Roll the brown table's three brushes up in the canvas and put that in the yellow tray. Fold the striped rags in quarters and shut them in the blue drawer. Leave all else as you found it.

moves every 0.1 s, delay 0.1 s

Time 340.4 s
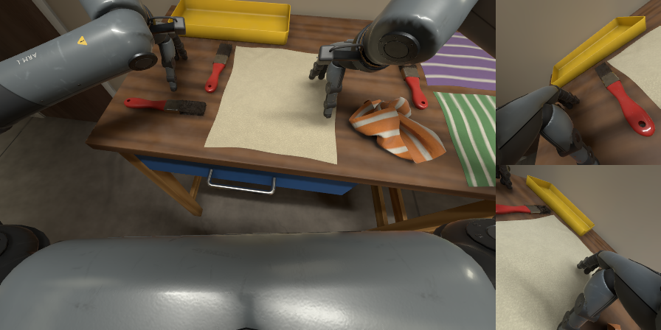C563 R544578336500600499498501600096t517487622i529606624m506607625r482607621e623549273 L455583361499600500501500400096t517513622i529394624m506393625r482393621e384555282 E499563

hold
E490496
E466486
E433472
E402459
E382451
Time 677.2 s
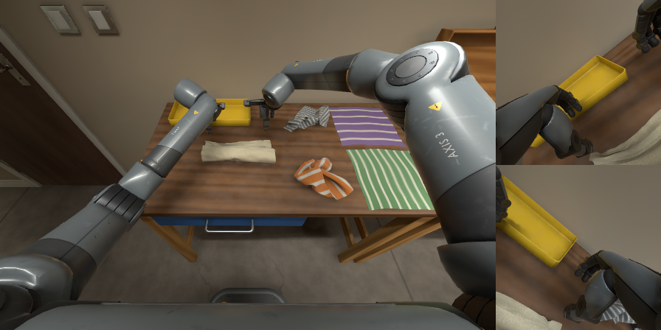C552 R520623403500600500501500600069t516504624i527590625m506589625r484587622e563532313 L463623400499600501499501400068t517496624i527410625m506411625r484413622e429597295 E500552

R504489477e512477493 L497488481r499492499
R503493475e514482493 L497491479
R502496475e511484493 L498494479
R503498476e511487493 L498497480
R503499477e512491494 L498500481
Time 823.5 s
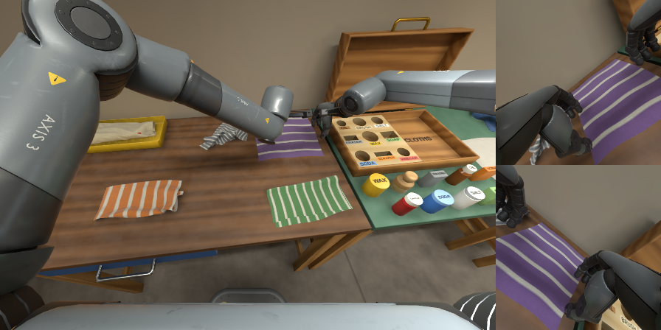C552 R568618388500600499489501599050t517513623i527580624m506580624r484580621e605533292 L519618381500600499510499401050t517487623i527420624m506420624r484420621e455525312 E500552

R496507532e482517520 L497508534
R496509530e482520518 L497509533
R497509523e485517514 L497508526
R498506516 L498506518
R499502508 L499502509
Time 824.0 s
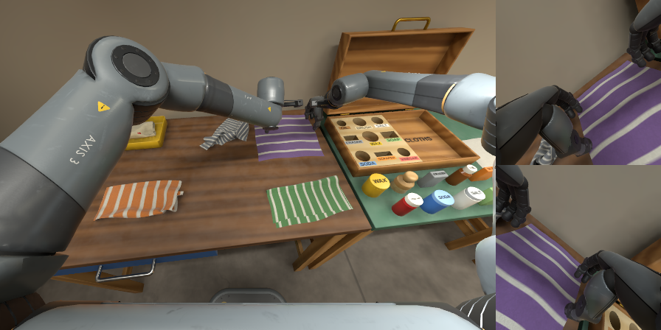C552 R566622402500600500489500599050t517513623i527580624m506580624r484580621e597542301 L517622397500600499510499401050t517487623i527420624m506420624r484420621e460537313 E500552

hold
hold
hold
R500506501500501500500 L500505502
R500512503500503500500 L500512505
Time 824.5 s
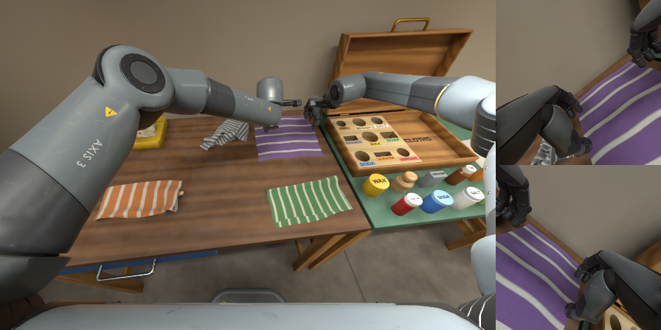C552 R566624403500600500491500600050t517513623i527580624m506580624r484580621e596544302 L517624398500600500510500401050t517487623i527420624m506420624r484420621e460538314 E500552

R499517503500504500500 L500518507
R499519504500504500500 L499520508500501500500e504525501
R499519503500504500500 L499519505e502524501
R500516501500504500500 L498516503e502516499
R500513500 L499514501
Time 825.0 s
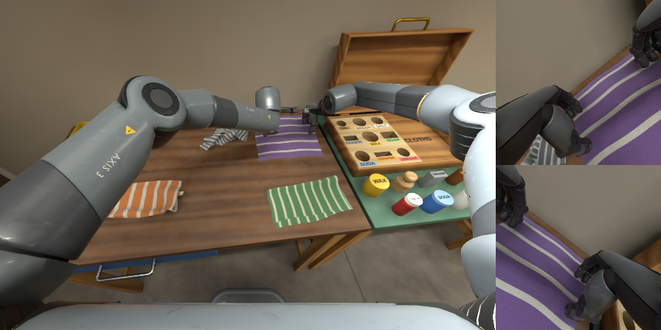C552 R566633405500600500498500600050t517513623i527580624m506580624r484580621e592548304 L517633401500600500509500400050t517487623i527420624m506420624r484420621e463549313 E500552

R500512499 L500512500
R499511499 L501512500
R500509500 L500510500
R500506500 L499507500
R500504499 L500503500
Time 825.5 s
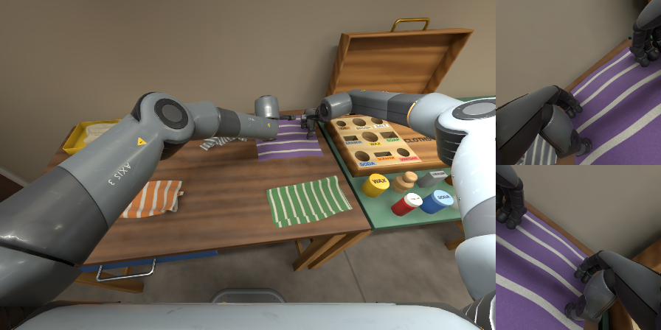C552 R566638405500600500498500600050t517513623i527580624m506580624r484580621e590551305 L517639401500600500509500400050t517487623i527420624m506420624r484420621e464554313 E500552

hold
Rt500500501
Rm500500501 L500501501
hold
Rt501503500i500497500m500498500r500497500 Lt500496500i500502500m500502500r500503500
Rt500505500i500495500m500495500r500495500 L500502500t500493500i500505500m500504500r500505500
Rm500495500 L500503500t500494500m500504500
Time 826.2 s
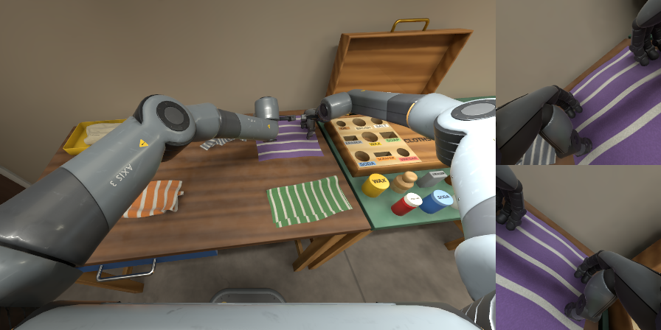C552 R566638405500600500498500600049t516514624i526578624m506579625r485579621e590552306 L517639402500600500509500400048t517485623i526421624m506421624r485421621e464555313 E500552

Ri500496500m500495500r500495500 L500504501t500495500i500504500m500504500r500505500
Rt501505500i500496500m500495500r500495500 Lt500496500i500504500m500504500r500504500
R501504501i500496500m500495500r500495500 Li500504500m500504500r500505500
Rt501505500i500496500m500495500r500495500 Lt501495500i500504500m500504500r500504500
Rt500506500i500496500m500495500r500495500 Li500504500m500504500r500504500
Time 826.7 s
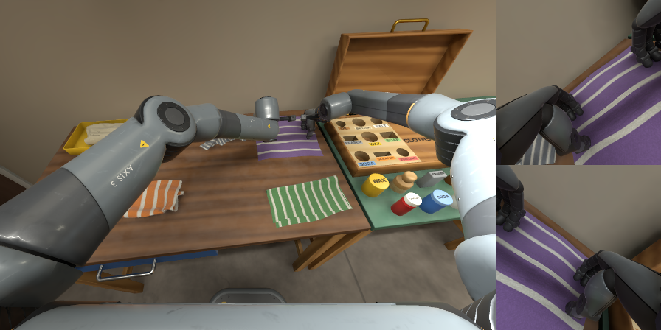C552 R566638405500600500498500600038t517517624i526572624m506571625r485571621e590552306 L517639402500600500509500400038t516482624i526428624m506427624r485429621e465555313 E500552

Rt500506500i500496500m500495500r500495500 Lt501495500m500504500r500504500
Rt500507499i500496500m500495500r500495500 Lt501494500i500504501m500504501r500504500
Rt501507499i500496500m500495500r500495500 Lm500504501r500504500
Rt501507500i500496500m500495500r500495500 Lt500494500i500505500m500505500r500504500
Ri500496500m500495500r500495500 Lt500494500i499507500m500506500r500504500
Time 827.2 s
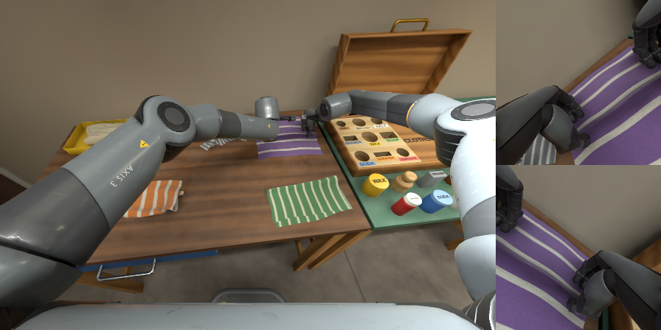C552 R566638405500600500498500600025t516523623i525566624m506563625r486563621e590552306 L517639402500600500509500400028t517477624i525433625m506433625r486435621e465555313 E500552

Rt500505500i500496500m500494500r500495500 Lt500494500i499507500m500506500r500504500
Rt500507500i500496500m500494500r500495500 Lt500493500i499507500m500506500r500504500
Rt500507500i500496500m500494500r500495500 Lt500493499i499508499m500506499r500504500
Rt500507499i500495500m500494499r500495500 Lt500492499i499509499m500506500r500504500
Rt500508499i500495500m500494499r500494500 Lt500493499i499508499m500505500r500504500
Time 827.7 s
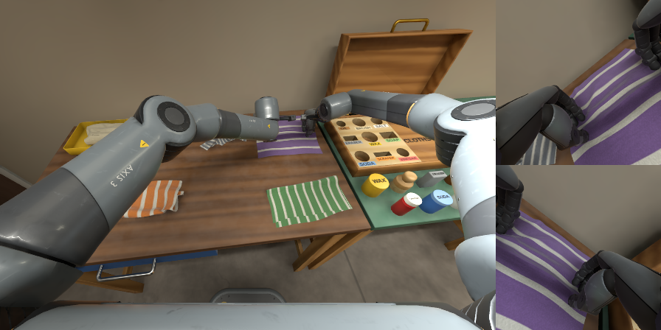C552 R566638405500600500498500600009t516531624i525559625m506554625r487555621e590552306 L517639402501600500509500400010t517470624i524443625m506444625r486442621e465555313 E500552

Ri500495500m500495500r501494500 Lt500494500i499507500m500505500r500504500
Rt500506500i500495500m500495500r500495500 Lt500495500i499506499m500506500r500504500
Rt501506500i499495500 Lt500495500i500505499m500505500r500505500
Rt501507500i499494500 Lt500494500i500504499m500505500r500505500
Rt501503499i499493499m500498499 Lt500493500r500505500
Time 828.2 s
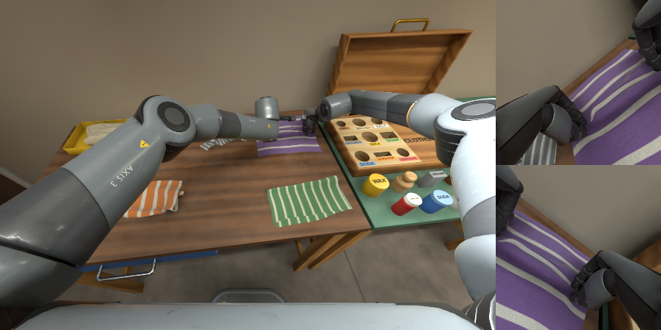C552 R566637405500600500498500600000t516535625i524553626m506549625r487548621e590552306 L517639402501600500509500400000t517464624i524450625m506451625r487449621e465555313 E500552

Rt502515496i499492497m500495498 Lt500492499r500504500
Rt503526490i499486494m500493496 Lt500491499
Rt505534485i498482492m500491495 Lt501489497i500505499m500502499
Lt502479492i499511496m500505497
Lt504470486i499516492m500508495
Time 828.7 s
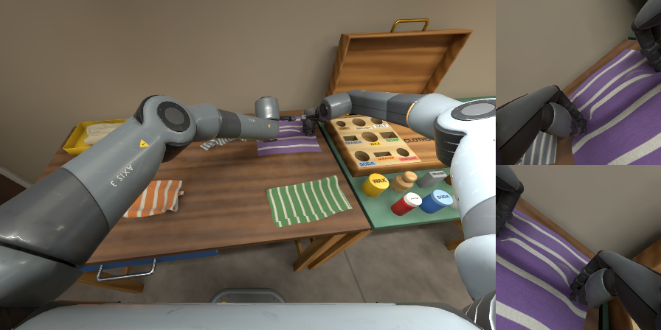C552 R566638405500600500498500600000t516536624i524550625m506549625r487548621e590552306 L517639402501600500509500400000t516460625i524451624m506453625r487452621e465555313 E500552

Lt505469485i499518492m500508495
Rt505525488
R501503500 L499503501
R501499501500500500500 L499499500
R501493501 L499493500
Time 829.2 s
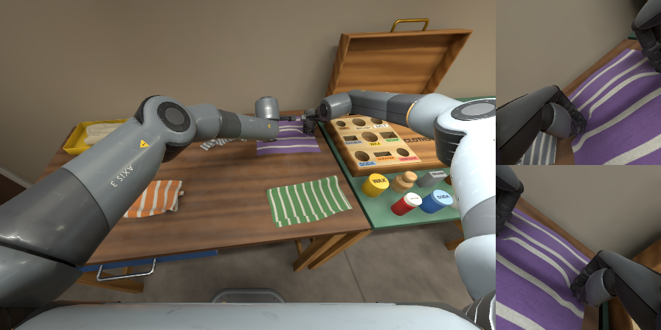C552 R566638405500600500498500600000t515544622i524550625m506548625r487548621e591551306 L517639402500600500509500400000t515458624i524452624m506453625r487452621e464554313 E500552

R501484500 L499485500501500501500
R501478500501500500500 L499478498
R500476499502500500500 L499476497501500500500e492478502
R500477499502500500500 L500476498502500500500e494478501
R500478499502500500500 L500478498502500500500e492480500
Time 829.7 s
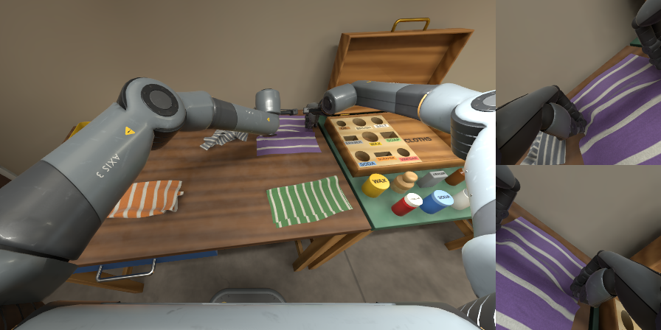C552 R566628405500600502498498600000t515544622i524550625m506548625r487548621e594544304 L517629401500600502509502400000t515457624i524452624m506453625r487452621e461544314 E500552

R501478498502500500500t503507498i500495498m500500498r500504500 L500478498502500500500t502500500i500497501m500496500r500496500e493481500
R500478497502500500500 L500478497502500500500
R500477497502500500500t503510496i499493496m500498497 L500477497502500500500i500498500
R501477497502500500500t503513495i499491496m500496498r500501500 L500477497502500500500t501498499i500501499m500499500
R500478498502500500500t502509496i499493497m500498499e504484493 L500478497502501501500t501495499i500503499m500501500
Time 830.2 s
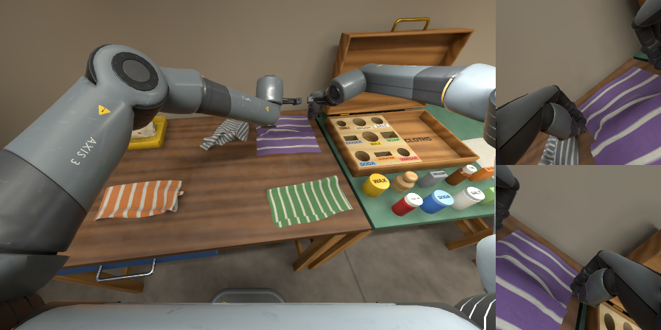C552 R566616404500600506498494600000t516544622i524551625m506550624r487552621e597536300 L517617400500600506509506401000t516459624i524448625m506449625r487449621e457535314 E500552

R500478499502500500500t501501499i500498499m500499500e503485494 L500478498502500501500i500502499
R500478499502500500500t501498500i500499500m500501500e504488494 L500479499502500500500t501497499m500501500
R500483499502500500500e503491495 L500483499502500500500t501499499i500501499m500500499
R500489499 L501488499
R500494500i500499499 L500494500t501497499
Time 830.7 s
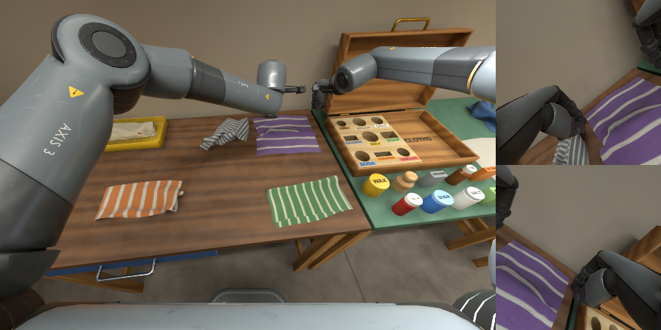C552 R566605403500599510498490599000t516543622i524552625m506551624r487552621e598530298 L517606399499599510509510401000t516459624i524448625m506449624r487449621e455529313 E500552

R500498500 Lt501495499i500503500m500501500
Rt500500499
Lt501497499i500502499
Rt500499500 Lt501499499i500501499
Lm500501500
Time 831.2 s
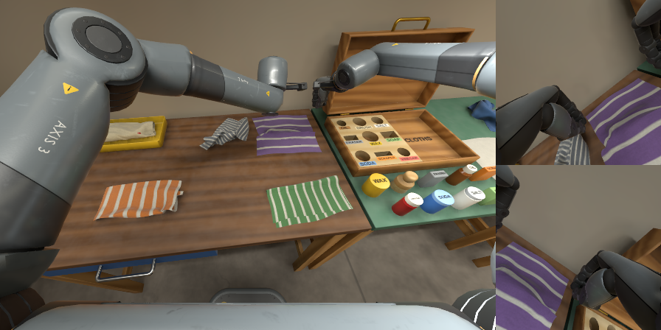C552 R566604403500599510498490599000t515542621i524552625m506552624r487552621e599529297 L517605399499599510509510401000t516459624i524449625m506449625r487449621e454528313 E500552

Lt501498499m500499500
R499500500 Lt501497499m500499500
Rm500499500 Lt501496499m500500499
Li500498500m500501500
Rt501501500 Li500498500
Li500498500
hold
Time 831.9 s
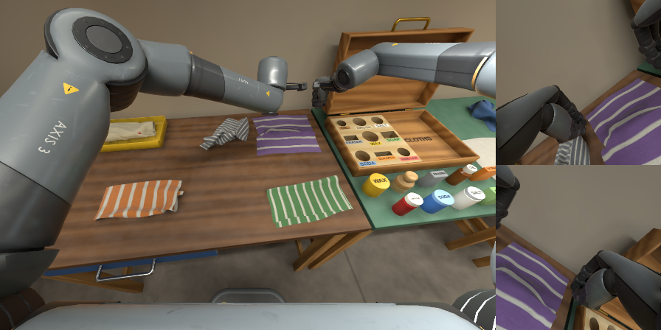C552 R566604403500599510498490599000t516541622i524552625m506551625r487552621e598529297 L517605399499599510509510401000t515461624i524451625m506450625r487449621e454528313 E500552

Lt501497499
Li500497500
Li500497500
Li500497500
hold
Rm500499500 Li500497500
Li500497500
Li500497500
Rm500499499 Li500497500
Li500497500
Ri500498500 Li500497500
Lt500497499i500497500
Li500497500
Li500497500
Li500497500
Li500497500
Rt501502500 Li500497500
Li500497500
Li500497500
Li500497500
Li500497500
Li500497500
Li500497500
Li500497500
Li500497500
Li500497500
Li500497500
Li500497500
Li500497500
Ri500499499 Li500497500
Li500497500
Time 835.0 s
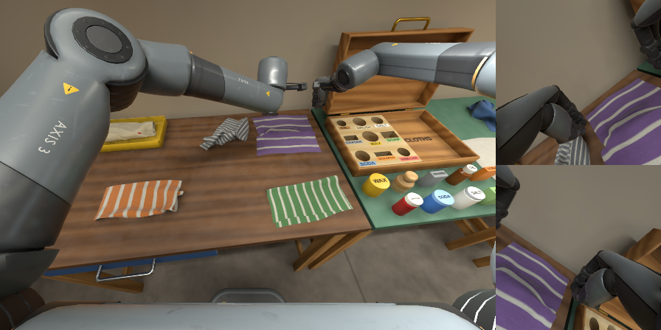C552 R566604403500599510498490599000t516542623i524552625m506551624r487552621e598529297 L517605399499599510509510401000t515461624i524451624m506450625r487449621e454528313 E500552

Li500497500
Li500497500
Li500497500
Li500497500
Li500497500
Li500497500
Li500497500
Li500497500
Li500497500
Li500497500
Li500497500
Li500497500
Li500497500
Li500497500
Li500497500
Li500497500
Li500497500
Li500497500
Li500497500
Li500497500
Li500497500
Li500497500
Li500497500
Li500497500
Li500497500
Li500497500
Li500497500
Li500497500
Li500497500
Li500497500
Li500497500
Li500497500
Li500497500
Li500497500
Li500497500
Li500497500
Li500497500
Li500497500
Li500497500
Li500497500
Li500497500
Li500497500
Li500497500
Li500497500
Ri500498500 Li500497500
Li500497500
Li500497500
Li500497500
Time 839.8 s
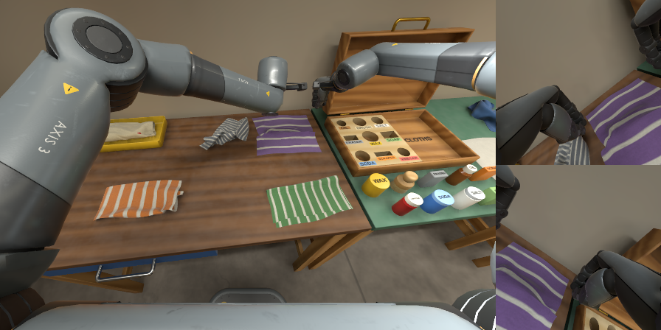C552 R566604403500599510498490599000t516542623i524552625m506551625r487552621e598529297 L517605399499599510509510401000t515461624i524451624m506450625r487449621e454528313 E500552

Ri500498499 Li500497500
Li500497500
Li500497500
Li500497500
Li500497500
Lt501496499i500497500
Li500497500
Li500497500
Lt501497499i500497500
Li500497500
Li500497500
Li500497500
Lt501496499i500497500
Li500497500
Li500497500
Li500497500
Lt501497499i500497500
Li500497500
Li500497500
Li500497500
Lt501496499i500497500
Li500497500
Li500497500
Li500497500
Li500497500
Li500497500
Li500497500
Li500497500
Li500497500
Lt500497499i500497500
Li500497500
Li500497500
Li500497500
Li500497500
Li500497500
Li500497500
Li500497500
Li500497500
Li500497500
Li500497500
Li500497500
Li500497500
R500500500t500501500i500499500 L500500500t501497499i501494501
R500503501t500493501i501507501m500507501r499508501 L500503501t501505500i501490502m500492501r499492501
R499507501499500500500t500479501i502523502m500521502r498520501 L500507502499500500500t500520501i502474503m500476503r498479501
R499512501498500500500t500475501i503530501m500530501r497528500 L500511503498500500500t500528500i503468501m500475500r498476501
R500515501498500500500t500476500i502519499m500522499 L501514504498500499500t501524500i502478499m500477499r498478499
